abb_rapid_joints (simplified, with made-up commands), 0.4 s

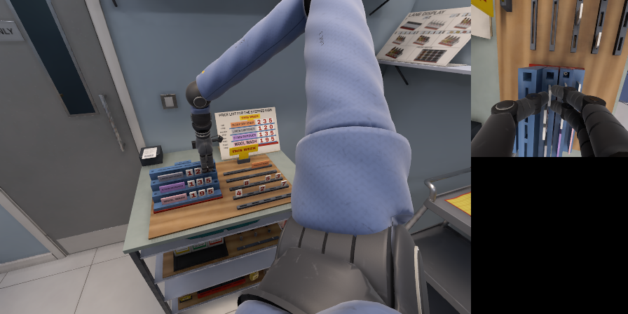R joints -28 133 7 118 -48 13 -6, 648 -528 1002, 10 -7 -99, -83 54 -12, 0, tips 0 -12 175, 15 11 177, -15 11 177. Torso joints 680. Base. Head -51 33. Camera 110 -77 1515, 52 -65 -55, -78 -62 0
MoveAbsJ [-28.3,133.3,7.4,118.3,-47.6,13.0,-6.5], v10, fine, tool0;
g_MoveTo 0.3;
Set_thumb [0.0,-11.7,175.4];
Set_index [15.2,11.3,177.4];
Set_middle [-15.2,10.9,177.4];
Set_torso [679.9];
Set_base [0.0,0.0,0.0];
Set_head [-51.4,33.3];

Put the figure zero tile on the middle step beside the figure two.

MoveAbsJ [-28.1,133.2,7.4,118.5,-47.7,12.9,-6.4], v10, fine, tool0;
g_MoveTo 4.1;
Set_thumb [0.0,-14.6,175.5];
Set_index [15.2,14.0,177.5];
Set_middle [-15.2,13.5,177.4];
Set_base [0.1,0.1,0.0];
